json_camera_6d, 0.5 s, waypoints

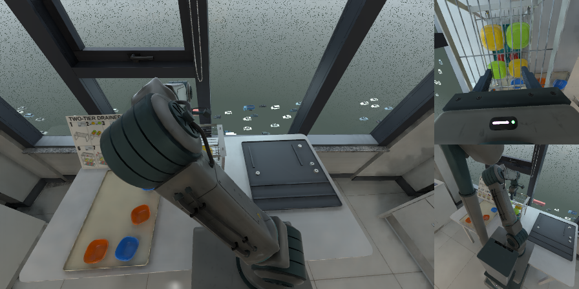R -121 -18 691, 0 66 75, 8 75 -66, 66. Base. Camera 791, 0 -66 -75
{"arm": {"position": [-0.121, -0.018, 0.691], "rotation": [0.997, -0.056, 0.052, 0.077, 0.748, -0.660], "gripper": 0.066}, "base": [0.000, 0.000, 0.000]}

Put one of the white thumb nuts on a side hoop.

{"arm": {"position": [-0.121, -0.031, 0.676], "rotation": [0.997, -0.056, 0.052, 0.077, 0.748, -0.660], "gripper": 0.066}, "base": [0.000, 0.000, 0.000]}
